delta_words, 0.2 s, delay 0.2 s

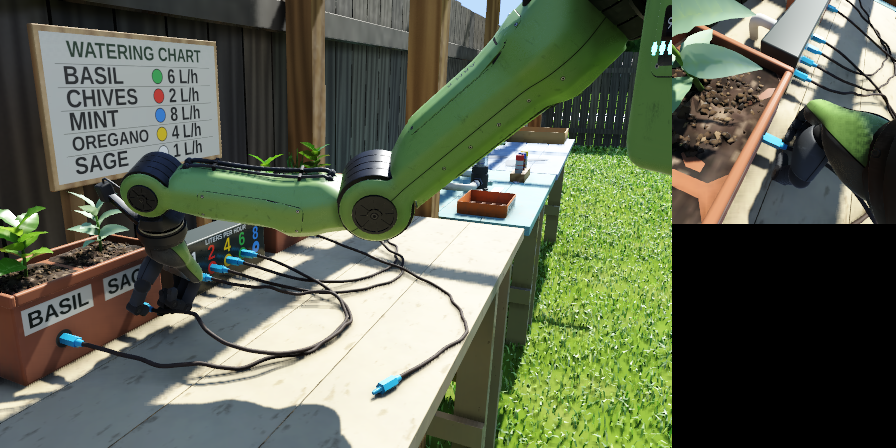R -273 343 719, -36 90 -23, 41 37 83, 11, tips 18 28 106, 18 66 108, 6 44 74, -10 41 66. Base. Camera 370, 0 26 96, 100 0 0

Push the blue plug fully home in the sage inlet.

R left 1 tipaway 0 close 7t500504500i500496500m500500500r500500500 B500500500
